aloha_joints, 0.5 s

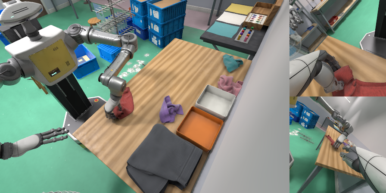R joints 45 99 -44 119 137 -47 -54, 509 -350 920, 7 20 -98, 32 92 21, 39, tips 30 105 101, 29 155 104, 5 166 110, -18 153 110. L joints 78 40 -73 102 98 -68 -35, 588 17 824, 8 22 -97, 32 92 24, 40, tips 14 -24 134, 25 -79 136, 6 -81 135, -12 -79 132. Torso joints 604. Base. Camera 1083 -253 1601, -42 47 -78, 80 60 -7
[1.362, 0.691, -1.266, 1.774, 1.717, -1.190, -0.616, 0.39, 0.014, -0.024, 0.134, 0.025, -0.079, 0.136, 0.006, -0.081, 0.135, -0.012, -0.079, 0.132, 0.777, 1.721, -0.772, 2.072, 2.386, -0.827, -0.937, 0.38, 0.030, 0.105, 0.101, 0.029, 0.155, 0.104, 0.005, 0.166, 0.110, -0.018, 0.153, 0.110, 0.604, 0.000, 0.000, 0.000]

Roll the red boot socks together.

[1.386, 0.678, -1.295, 1.777, 1.684, -1.219, -0.582, 0.14, 0.016, -0.042, 0.130, 0.024, -0.067, 0.133, 0.006, -0.074, 0.134, -0.012, -0.073, 0.132, 0.777, 1.721, -0.772, 2.072, 2.386, -0.827, -0.937, 0.38, 0.030, 0.104, 0.102, 0.029, 0.155, 0.105, 0.005, 0.166, 0.109, -0.019, 0.156, 0.105, 0.604, 0.000, 0.000, 0.000]
